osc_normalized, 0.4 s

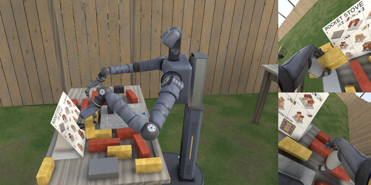R 647 -173 155, -1 0 -100, 98 20 -1, 72, tips 15 3 124, 21 90 125, 4 90 125, -12 91 122, -28 92 108. L 540 389 250, 1 1 -100, -93 -36 -1, 44, tips 16 -15 124, 20 -74 126, 4 -74 125, -13 -74 121, -27 -73 109. Base. Camera 199 1432 951, 5 -90 -43, -100 -5 0

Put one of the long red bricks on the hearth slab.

[0.444, -0.109, -0.215, 0.005, -0.005, -0.011, -0.51, 0.000, 0.000, 0.000, 0.000, 0.000, 0.000, 0.000, 0.000, 0.000, 0.000, 0.000, 0.000, 0.000, 0.000, 0.000, -0.282, -0.520, 0.057, -0.003, -0.001, -0.062, 0.39, -0.006, -0.005, 0.001, 0.000, 0.000, 0.000, 0.000, 0.000, 0.000, 0.000, 0.000, 0.000, -0.007, 0.003, 0.000, 0.000, 0.000, 0.000]
